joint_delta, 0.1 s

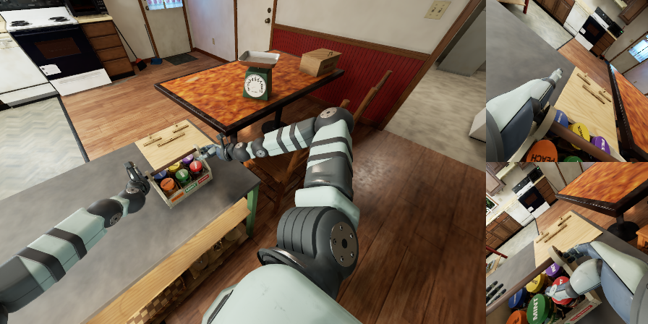R joints 128 74 19 111 -9 15 13, 558 -326 133, 59 76 -28, 66 -65 -38, 60, tips 13 3 105, 20 75 105, 5 75 105, -8 34 55. L joints 90 2 68 72 14 31 37, 639 -168 146, 33 -91 -23, -82 -40 40, 23, tips 47 -87 63, 22 -118 85, 3 -129 85, -15 -122 82. Torso joints 667. Base. Head -50 48. Camera 106 -63 639, 43 -51 -75, -77 -64 0

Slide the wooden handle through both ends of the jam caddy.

R497497503502495491501485t500501500i500500499m500486498r500500499 L496478508484510508508501t500500500i500498497m500500500r500500500 B500500500
